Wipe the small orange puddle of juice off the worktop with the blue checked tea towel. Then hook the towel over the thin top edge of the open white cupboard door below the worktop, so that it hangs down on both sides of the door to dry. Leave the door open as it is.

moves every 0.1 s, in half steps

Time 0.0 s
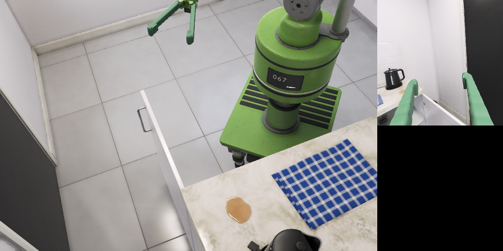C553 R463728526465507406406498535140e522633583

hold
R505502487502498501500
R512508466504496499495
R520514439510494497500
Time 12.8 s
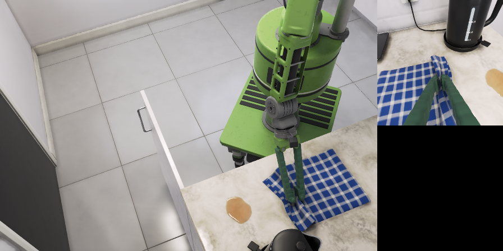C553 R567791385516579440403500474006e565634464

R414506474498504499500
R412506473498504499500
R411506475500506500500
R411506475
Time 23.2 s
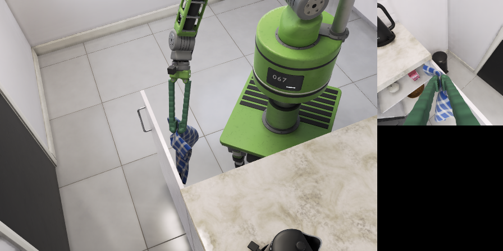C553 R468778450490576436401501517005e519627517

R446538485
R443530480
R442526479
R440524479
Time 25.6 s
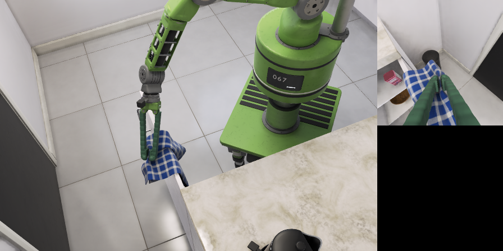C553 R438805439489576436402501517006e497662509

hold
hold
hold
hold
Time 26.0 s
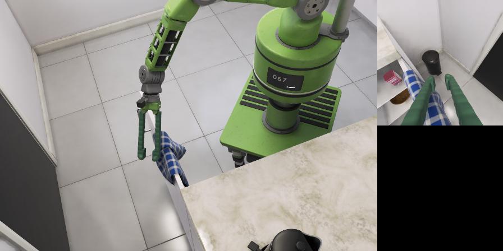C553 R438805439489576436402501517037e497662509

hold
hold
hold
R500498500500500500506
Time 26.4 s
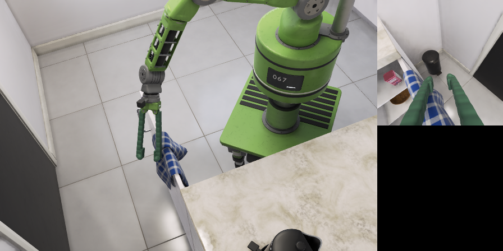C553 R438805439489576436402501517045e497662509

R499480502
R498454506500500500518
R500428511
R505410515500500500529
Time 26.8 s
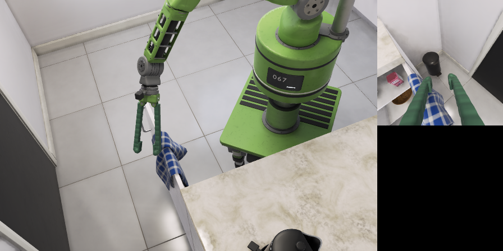C553 R438793441488576436402500518057e500654511

R514402520
R525400526501498498525
R533406533
R540412537501498498517
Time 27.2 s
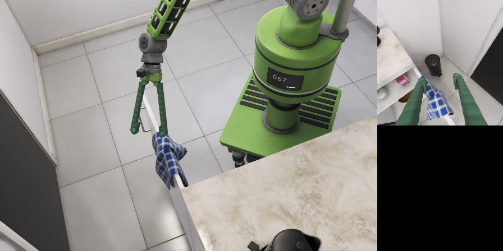C553 R442774446488576436402500518086e511636516

R544420539
R544428537501500498509
R536446530
R524464521
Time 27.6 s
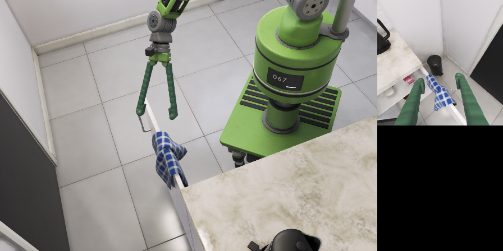C553 R452757455488576437402499519100e523622523

R511484510
R504496501
hold
hold
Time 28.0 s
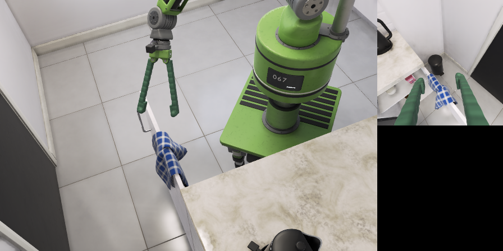C553 R453756455489577437402500518100e525620524

hold
hold
hold
hold
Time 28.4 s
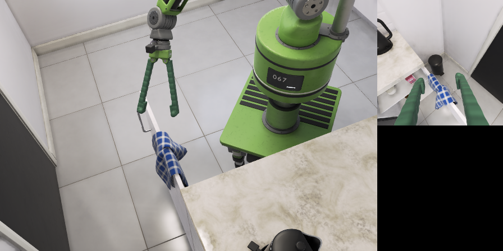C553 R453756455489577437402500518100e525621524

hold
hold
hold
hold
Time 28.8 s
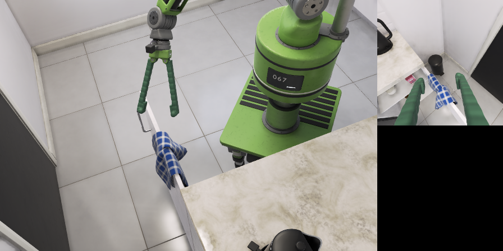C553 R453756455489577437402500518100e524621524

hold
hold
hold
hold
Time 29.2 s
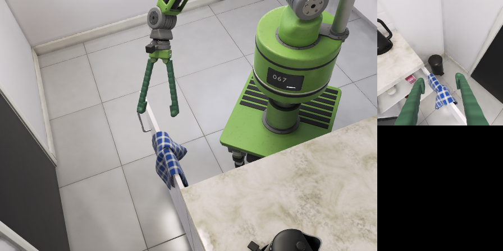C553 R453756455489577437402500518100e524621524

done
